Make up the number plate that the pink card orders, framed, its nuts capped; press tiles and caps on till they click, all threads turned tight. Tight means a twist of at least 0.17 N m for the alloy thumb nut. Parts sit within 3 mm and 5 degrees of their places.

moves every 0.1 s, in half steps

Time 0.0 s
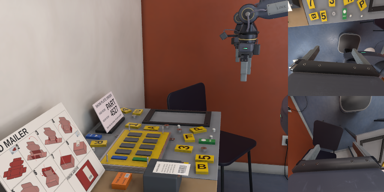C516 R630587720500600500460500408110e695501685 L591574559500600500540500592110e663500531

R502498499 L502498499
R502492499 L502494499
R502480499e500482500 L502480499e500482500
R502466499e500464500 L502466499e500464500
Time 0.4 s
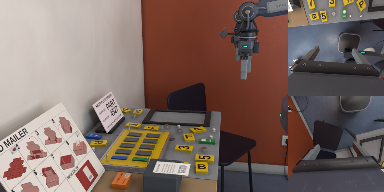C516 R630584720500600500460500408110e695500685 L591571559500600500540500592110e663499530

R502462499e498458501 L502462499e500458500
R504474499e498470501 L504472499e500470500
R504486499e500484500 Le500484500
hold
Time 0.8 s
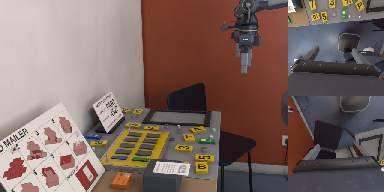C516 R630580720500600500460500408110e694493685 L591566559500600500540500592110e663493530

hold
hold
hold
B502501501
B509504503
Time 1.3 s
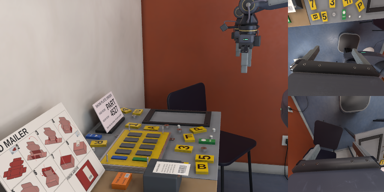C516 R630580720500600500460500408110e694493685 L591566559500600500540500592110e663493530

B518508505
B527512508
B536515511
B544518513
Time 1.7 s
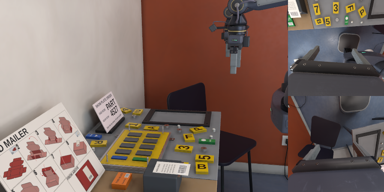C516 R612580718500600500463500407110e680493685 L578566556500600500537500593110e652493530

L497500499 B550522514
B555524516
R499498498 B559526518
B560527519
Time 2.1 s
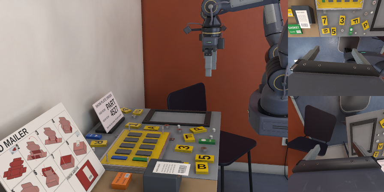C516 R580580713500600500467500405110e651493684 L554566550500600500533500595110e630493528

B563528519
B562527518
B559526518
B555524517
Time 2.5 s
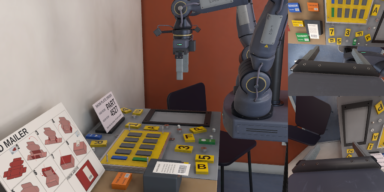C516 R544580706500600500473500404110e617493681 L527566541500600500527500596110e605493524

B551522515
B544519513
B537516511
B529512509
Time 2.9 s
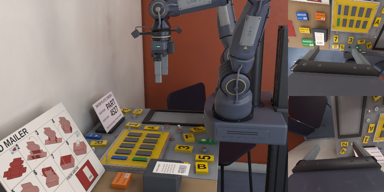C516 R521580700500600500476500403110e592493677 L510566535500600500524500597110e587493520

B520509506
B511505504
hold
hold
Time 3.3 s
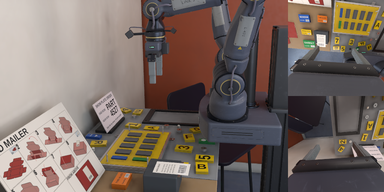C516 R516579699500600500477500403110e585493676 L507566533500600500523500597110e582493519

hold
hold
hold
hold
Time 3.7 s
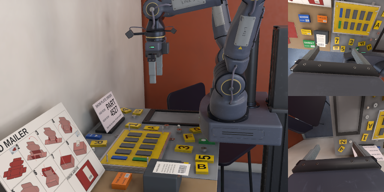C516 R515580699500600500477500403110e585493676 L506566533500600500523500597110e582493519

hold
R496508500500500500460 L496506506500500500460
R485520500500500500460 L488516513500500500460
R468540500500504500460 L473532525500500500460
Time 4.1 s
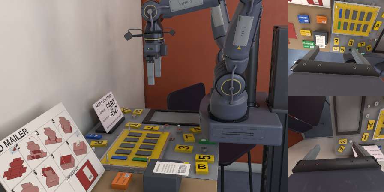C516 R513583699500600500477500403110e582493676 L504569535500600500523500597110e580492519

R452558499500506500500 L460544535
R436574501501512502460 L445558547501498502460
R428586503501518502464 L437568557501496502465
R425590501500522500500 L435570560501496502500
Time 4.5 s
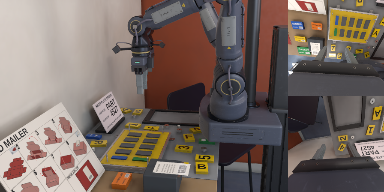C516 R499600699501600500467500406070e565499677 L492582546500600500521500598054e563492521

R423592502500526500500 L435572560501496502500
R423592502501530502500 L435572560500494500500
R427590501501532502500 L434570561501494502500
R427592501501534502500 L434572561501494502500
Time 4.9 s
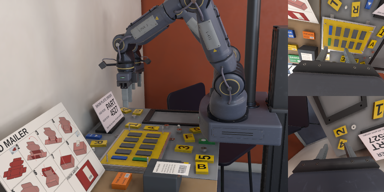C516 R482620700501600500447500415054e544513678 L477598559500600500517500599054e539497528

R430592502501534502500 L435572560501492502500
R436590501501532502500 L435572560501492502500
R444586500501530502500 L435574560501492502500
R460574501501524502500 L437576557501492502500
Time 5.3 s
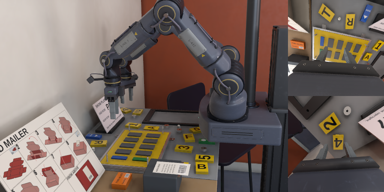C516 R468640700501600500428501430054e528532677 L463615572500600500511500599054e519507538

R475558501501516502500 L438576556501492502500
R489538500 L440576554501492502500
R497522499 L443578551501492502500
R500510500 L449578546500492500500
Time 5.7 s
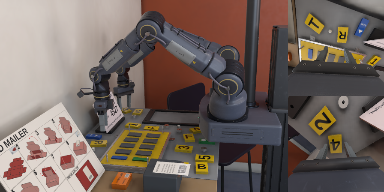C516 R466648700500600500425500434054e524541677 L450632584500600500505500600054e504523550

R502502499500502500500 L455576539500492500500
L468566528
L481554516501498502500
L492536507501498502500
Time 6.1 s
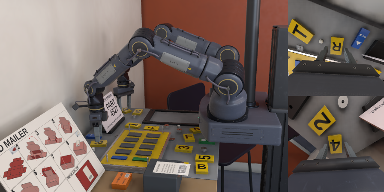C516 R466648700500600500425500434054e524541677 L443646590501600500501500600054e497538558

L498520501
L499508498
hold
hold
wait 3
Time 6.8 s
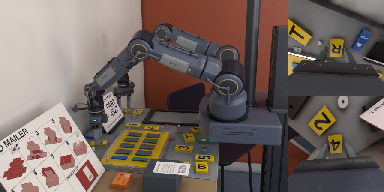C516 R466648700500600500425500434054e524541677 L443648590500600500501500600054e496540559

R504496499 L504498499
hold
L504496499
hold
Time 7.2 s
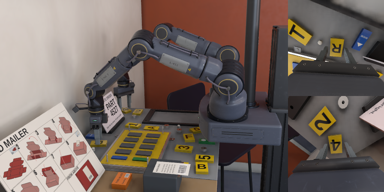C516 R466648700500600500425500434054e524541677 L443648590500600500501500600054e496540558

L502498499
L502500499
R503504501 L500510500
R501510504 L501518502
R501514504 L500518500
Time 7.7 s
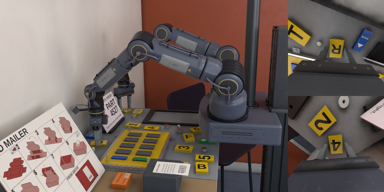C516 R466649700500600500425500434054e524542677 L443649590500600500501500600054e496541559

R503512501 L500510500501502502460
R504506499 L502502499501502502460
R501502497 L504500499500500500460
hold
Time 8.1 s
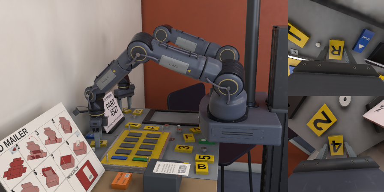C516 R466651701500600500425500434054e523543677 L443651590500600500502500600053e495542559

R502498499 L502498499500500500460
L502498499500500500490
R502498499500500500460 L502496499500500500490
R502500499500500500460 L504488499500504500490
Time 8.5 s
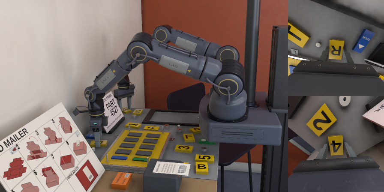C516 R466651701500600500425500434054e523543677 L443651590500600500502500600043e495542559

R502500499500500500460 L506476500500512500500
L513468501500532500500
L523468499500556500500
R502498499501500502460 L532472498500578500500
